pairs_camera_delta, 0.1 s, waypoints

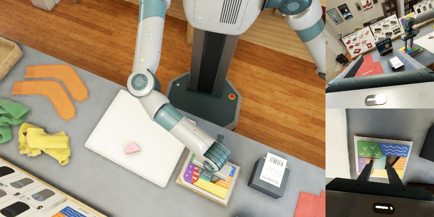R 176 260 1052, 4 44 90, 87 42 -24, 50. L 584 40 811, -56 83 0, -73 -49 48, 128. Base. Camera 1115, -4 -43 -90

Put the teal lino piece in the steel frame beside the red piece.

R: position x=+0 y=-5 z=-11 | L: position x=+0 y=+0 z=+0 rotation rx=-0.1 ry=+0.0 rz=+0.0 | base forward=+0 left=+0 turn_left=+0.0
